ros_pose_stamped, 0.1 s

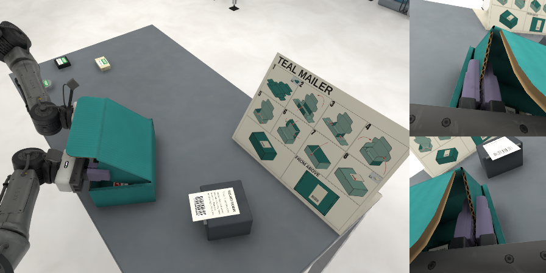R 441 -81 125, 97 -21 -15, -23 -96 -13, 2. L 462 126 123, 99 -1 -15, 1 -99 13, 2. Base. Camera 575 -587 751, 16 66 -73, 97 -23 0
right_pose: {position: {x: 0.4406, y: -0.0809, z: 0.1249}, orientation: {x: 0.748, y: -0.131, z: 0.650, w: 0.026}}
right_gripper: {position: 0.0025}
left_pose: {position: {x: 0.4624, y: 0.1264, z: 0.1231}, orientation: {x: 0.755, y: 0.047, z: 0.652, w: 0.045}}
left_gripper: {position: 0.0025}
base: {forward: 0.0000, left: 0.0000, turn_left: 0.000}

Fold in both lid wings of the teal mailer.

right_pose: {position: {x: 0.4392, y: -0.0806, z: 0.1210}, orientation: {x: 0.743, y: -0.129, z: 0.657, w: 0.027}}
right_gripper: {position: 0.0001}
left_pose: {position: {x: 0.4616, y: 0.1263, z: 0.1211}, orientation: {x: 0.750, y: 0.046, z: 0.658, w: 0.044}}
left_gripper: {position: 0.0003}
